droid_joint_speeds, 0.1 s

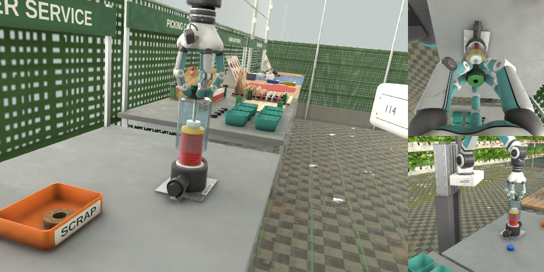R joints 38 24 105 0 50 35, 471 -316 248, 0 0 -100, 29 -96 0, 33, tips 0 -24 146, 22 -8 146, 14 20 146, -15 20 146, -23 -7 146. Torso joints 716. Base. Camera 545 454 353, -13 -96 -27, -99 11 9

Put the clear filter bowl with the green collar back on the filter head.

[0.01, 0.05, -0.02, 0.00, -0.02, -0.01, 0.88, 0.000, 0.000, 0.000, 0.000, 0.000, 0.000, 0.000, 0.000, 0.000, 0.000, 0.000, 0.000, 0.000, 0.000, 0.000, 0.000, 0.000, 0.000, 0.00]
